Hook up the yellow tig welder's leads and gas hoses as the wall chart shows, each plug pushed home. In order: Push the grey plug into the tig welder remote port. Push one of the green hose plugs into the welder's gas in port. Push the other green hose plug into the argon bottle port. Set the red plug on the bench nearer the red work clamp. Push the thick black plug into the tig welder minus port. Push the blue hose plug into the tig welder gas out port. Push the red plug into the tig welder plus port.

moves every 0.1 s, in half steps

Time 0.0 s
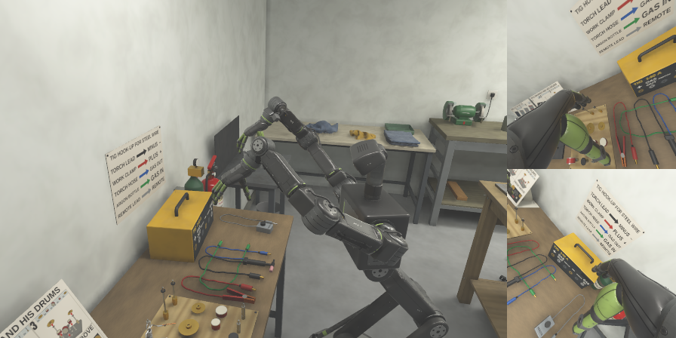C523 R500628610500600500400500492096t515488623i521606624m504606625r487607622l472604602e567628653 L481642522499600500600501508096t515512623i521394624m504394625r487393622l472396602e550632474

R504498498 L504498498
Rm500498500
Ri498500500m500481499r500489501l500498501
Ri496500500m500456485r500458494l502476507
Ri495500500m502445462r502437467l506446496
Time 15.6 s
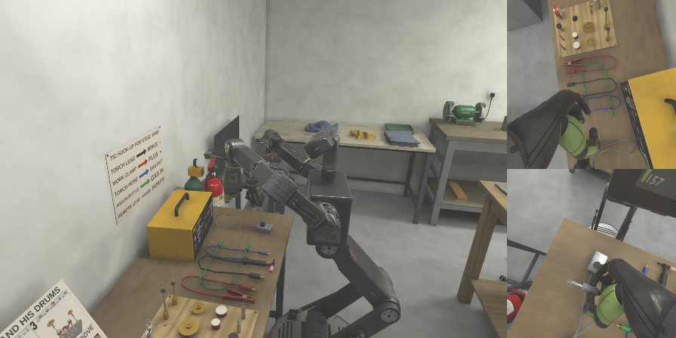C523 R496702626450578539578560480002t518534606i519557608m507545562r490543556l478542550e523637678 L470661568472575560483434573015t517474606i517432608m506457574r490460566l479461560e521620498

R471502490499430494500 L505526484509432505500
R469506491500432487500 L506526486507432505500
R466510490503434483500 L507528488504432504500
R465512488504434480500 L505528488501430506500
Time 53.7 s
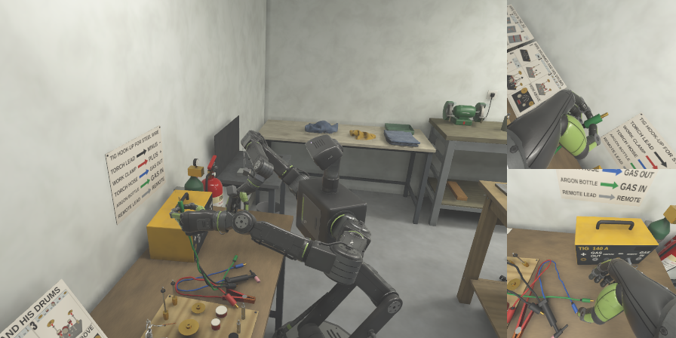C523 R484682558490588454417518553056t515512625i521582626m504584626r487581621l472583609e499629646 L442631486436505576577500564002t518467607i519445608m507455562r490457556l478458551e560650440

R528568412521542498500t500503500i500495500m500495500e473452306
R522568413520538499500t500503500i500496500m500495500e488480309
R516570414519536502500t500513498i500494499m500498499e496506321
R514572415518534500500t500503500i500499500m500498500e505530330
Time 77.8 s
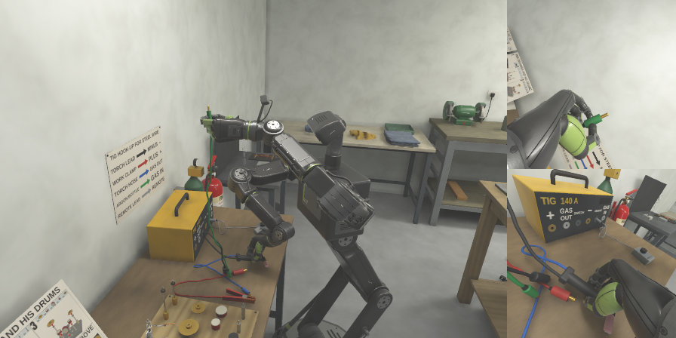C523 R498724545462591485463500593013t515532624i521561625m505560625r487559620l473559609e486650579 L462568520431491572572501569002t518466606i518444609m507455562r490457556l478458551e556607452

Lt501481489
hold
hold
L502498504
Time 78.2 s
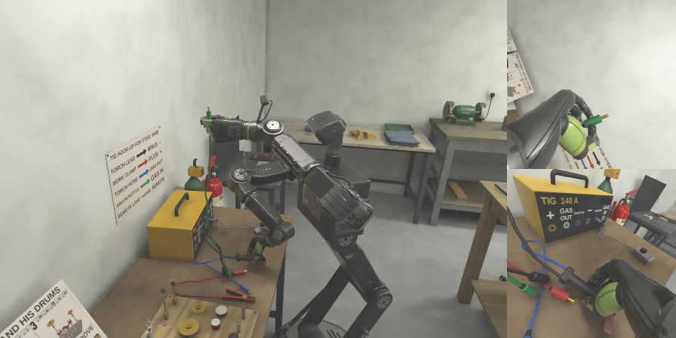C523 R498724545462591485463500593013t515532624i521561625m505560625r487559620l473559609e486650579 L462568520431491572572501569002t516467607i519445608m507455562r490457556l478458551e556607452

hold
Rt501530488
L502498504
hold
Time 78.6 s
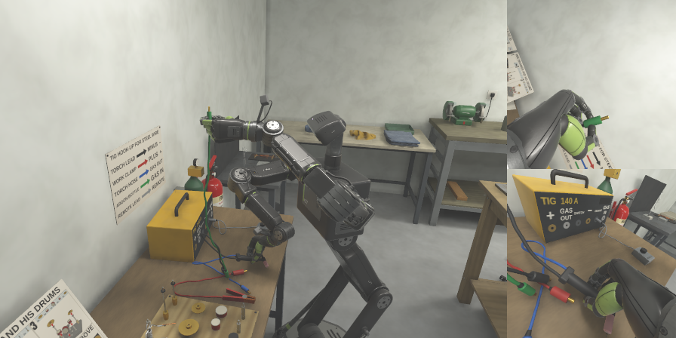C523 R498724545462591485463500593013t515532624i521561625m505560625r487559620l473559609e486650579 L462568520431491572572501569002t515467607i519445608m507455562r490457556l478458551e556607452

Lt504479487i506525478
hold
hold
hold
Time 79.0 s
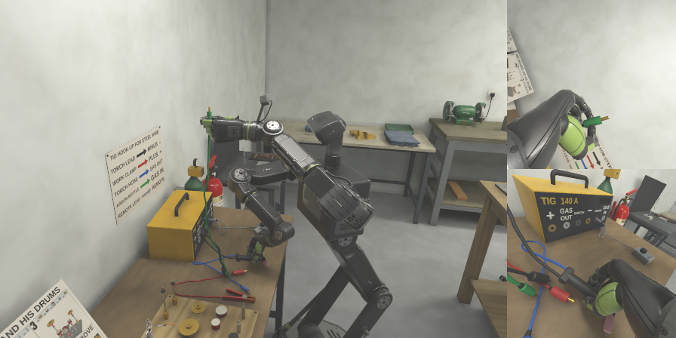C523 R498724545462591485463500593013t515532624i521561625m505560625r487559620l473559609e486650579 L462568520431491572572501569002t515467607i519445608m507455562r490457556l478458551e556607452

hold
R501494515500504500500e491512518 L503478516503502501500
R500490527500508500500e485520532 L504460527504504503500
R497490535500510500500e488502526 L505450533504504504500
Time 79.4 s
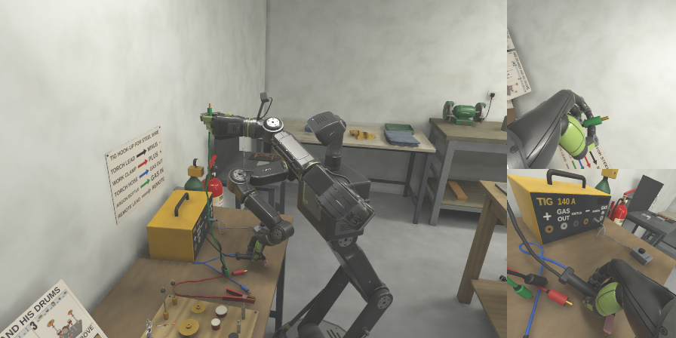C523 R498724547462591486465500594013t515532624i521561625m505560625r487559620l473559609e484653583 L462564522432489573573500568002t515467607i519445608m507455562r490457556l478458551e555606454

R497490535500510500500e493476512 L507450532504504504500
R498492532500508500500t502530487r501494497e497464508 L508450530505504506500
R498492532500508500500e496462511 L507450528507504505500
R499496534502510499500e493474517 L505452529506504504500
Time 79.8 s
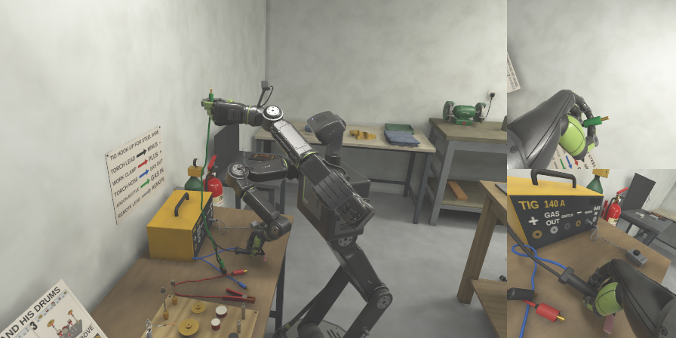C523 R497722554461591488471500596013t515532624i521561625m505560625r487559620l473559609e483646585 L463554528435484574575500566002t515467607i519445608m507455562r490457556l478458551e553602459

R497496535501510497500 L506450530504506504500t506479486i506525479
R497498535501510497500m499494497r501495498 L507450532504506504500
R497502535499510498500 L506452530504504504500
R499502534500508500500 L506452530505504506500
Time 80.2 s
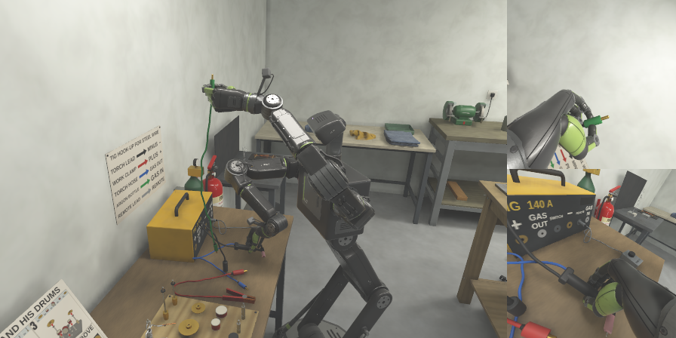C523 R496723561462592491478500598013t515532624i521561625m504560624r487559620l473559609e481645590 L464544534438479576578500563002t516467607i519445608m507455562r490457556l478458551e551597464

R499502534502508499500 L508450530507504505500
R498500532502510499500 L508450530506504504500
R498502532501510497500 L506452530504504504500
R500502531501508497500 L505454529505506506500
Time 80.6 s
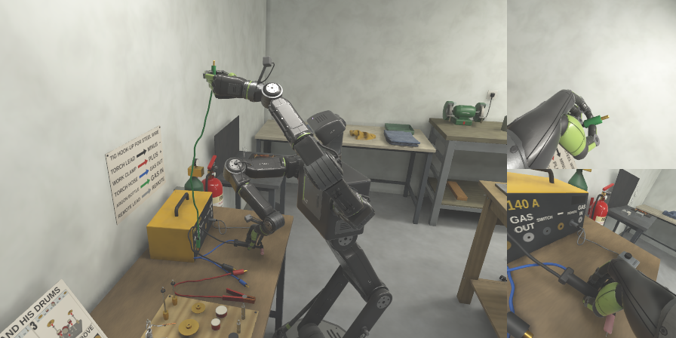C523 R495724568463593494485500599013t515532624i521561625m503560624r487559620l473559609e480645596 L465533540441474577580500561002t516467607i519445608m507455562r490457556l478458551e548593471

R499502530499508498500 L506456526504504504500
R500500518 L505472515504502503500i506525480
hold
L504498500
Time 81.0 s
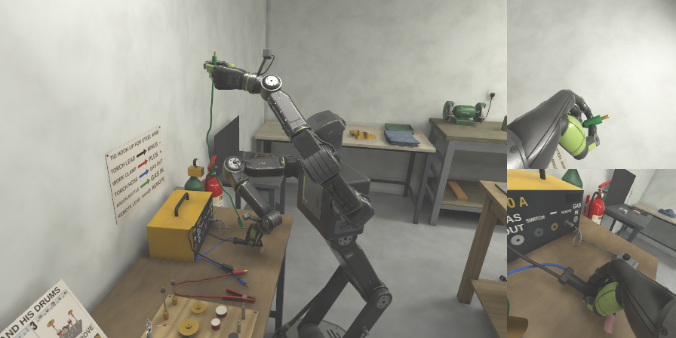C523 R494724572463593495488501599013t515532624i521561625m503560624r487560620l473559609e479646599 L465528543444471577581500559002t517467607i519445608m507455562r490457556l478458551e547591476

R502496499
hold
hold
L504498503
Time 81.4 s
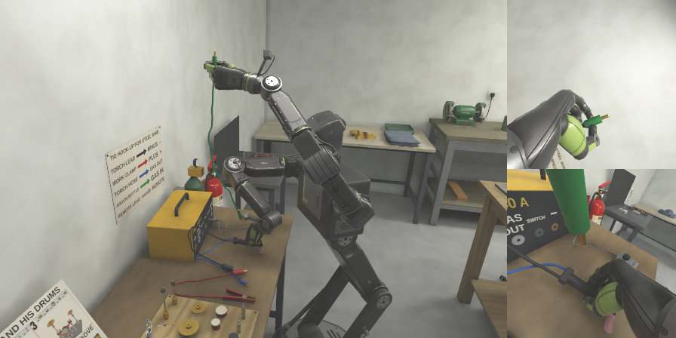C523 R494724572463593495488500599013t515532624i521561625m503560624r487560620l473559609e479646599 L465528543444471577581500559002t517467607i519445608m507455562r490457556l478458551e547591475

hold
L504496500
Ri499481492m501494498r501496498
hold
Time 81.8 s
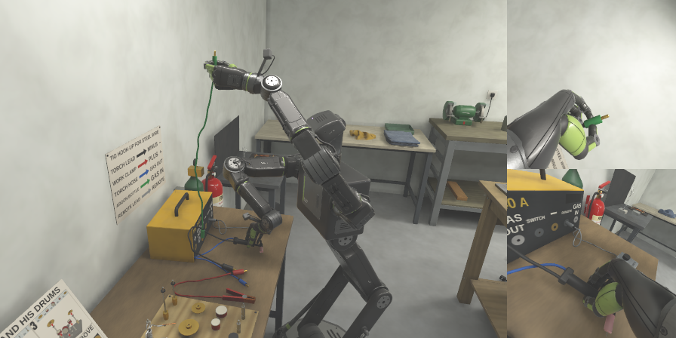C523 R494724572463593495488500599013t515532624i520561625m504560624r488560620l473559609e479646599 L466528543444471577581500559002t517467607i519445608m507455562r490457556l478458551e548591475

hold
Lt504478484i506524481
hold
hold
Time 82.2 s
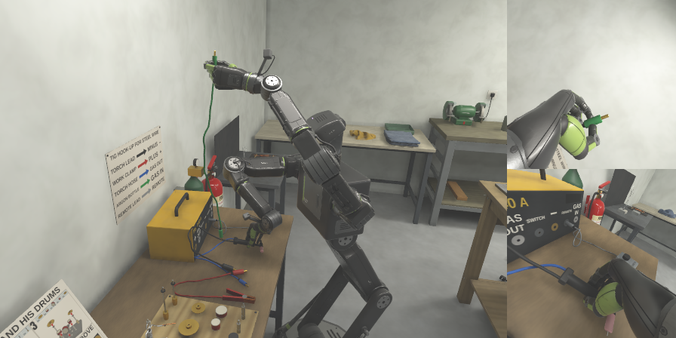C523 R494724572463593495488500599013t514532624i520561625m504560625r488560620l473559609e479646599 L466527543444471577581500559002t517467607i519445608m507455562r490457556l478458551e548591475

hold
Rt504530487r500496499
hold
hold
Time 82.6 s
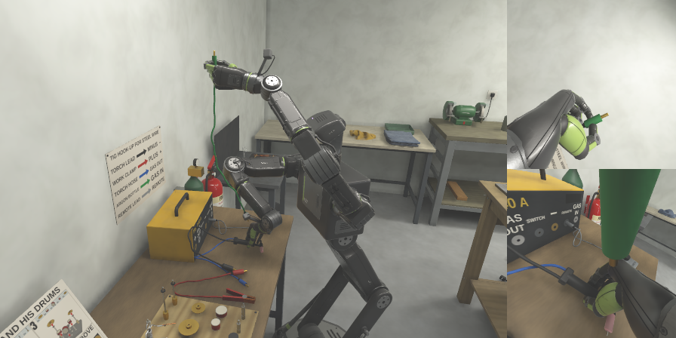C523 R494724572463593495488500599013t514532624i520561625m504560625r488561620l473559609e479646599 L466527543444471577581500559002t518467607i519445608m507455562r490457556l478458551e548591475

hold
hold
hold
R514500484500510491500
